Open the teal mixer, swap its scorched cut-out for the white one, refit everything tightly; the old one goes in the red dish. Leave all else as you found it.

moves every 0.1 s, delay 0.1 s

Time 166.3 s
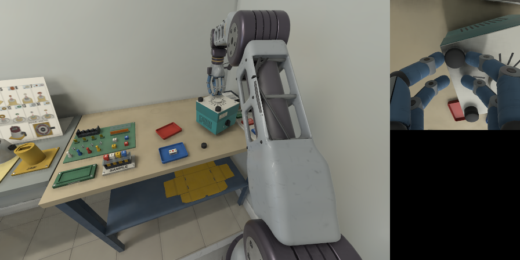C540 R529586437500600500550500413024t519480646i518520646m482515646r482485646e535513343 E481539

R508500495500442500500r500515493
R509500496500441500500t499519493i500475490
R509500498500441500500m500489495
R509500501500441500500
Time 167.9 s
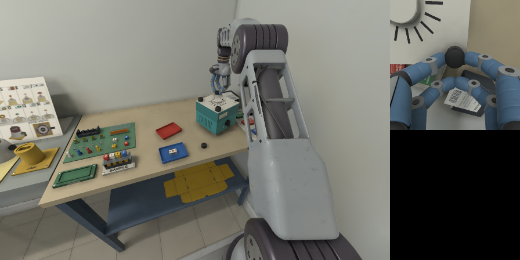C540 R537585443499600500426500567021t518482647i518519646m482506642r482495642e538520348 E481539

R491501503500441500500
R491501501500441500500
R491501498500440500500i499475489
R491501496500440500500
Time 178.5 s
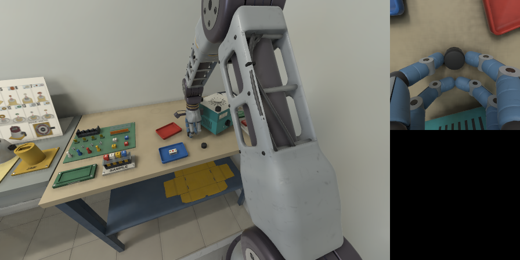C540 R498624396500600500468500595025t518479646i518520647m482507642r482492642e519499327 E481539

Rt500491501i500509500m500516504r500484504
R500498500t500499500i500501500m500511503r500490503
R500490500t500499500i500502500m500509502r500491502
R500478500t500496500i500504500m500509501r500491501
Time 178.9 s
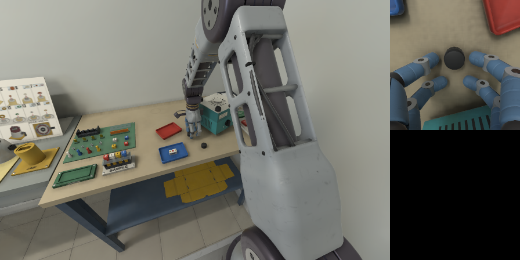C540 R498624395500600500468500595039t518472647i518527646m482521645r482479645e519499327 E481539

R500461500t500493500i500507500m500510501r500490501
R500449500500502500500t500496500
R500442500500506500500
R500442500500513500500r500498500
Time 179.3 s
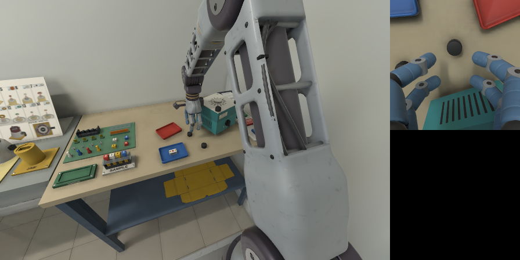C540 R498609395500600500469500595048t518467647i518531646m482530646r482470646e521493320 E481539

R500444500500528500500m500501500
R500450501500543500500
R500464502499551500500
R501479505499554500500
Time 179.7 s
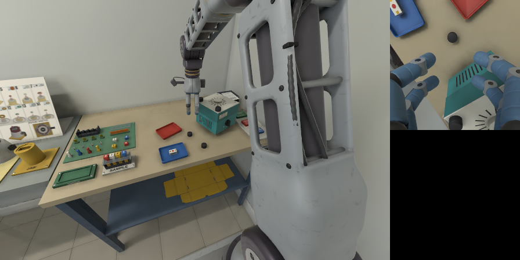C540 R498585396500600501508499600049t518467647i518533646m482532646r482468646e524486311 E481539

R503491512500554500500
R505497518500554500500
R507501525500554500500
R509501529500554500500
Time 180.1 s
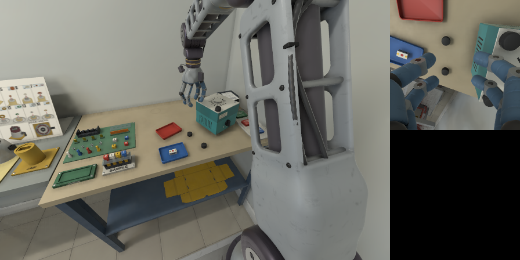C540 R499579400500600500577500564049t518467647i518533646m482532646r482468646e524487313 E481539

R509500530500554500500
R508500527500554500500
R507500523500554500500
R505500517500554500500
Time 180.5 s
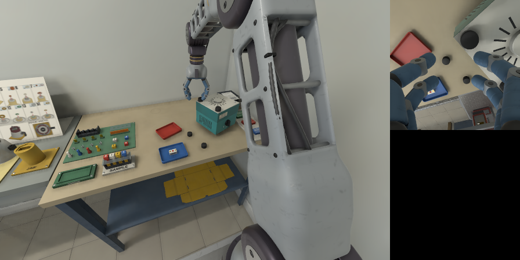C540 R503579412500600500599500488049t518467647i518533646m482532646r482468646e525494322 E481539

R503501510500554500500
R501500505500551499500
R500500502500540499500
R500501500500527500500
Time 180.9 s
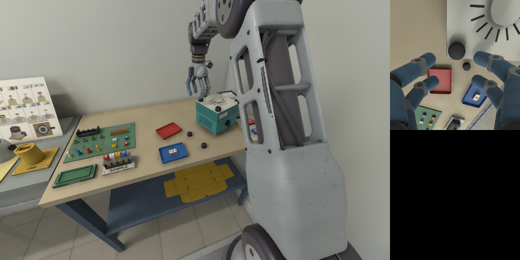C540 R505579417500600500562500421049t518467647i518533646m482532646r482468646e525497326 E481539

R500501500500513500500
R500500500500504500500
hold
hold
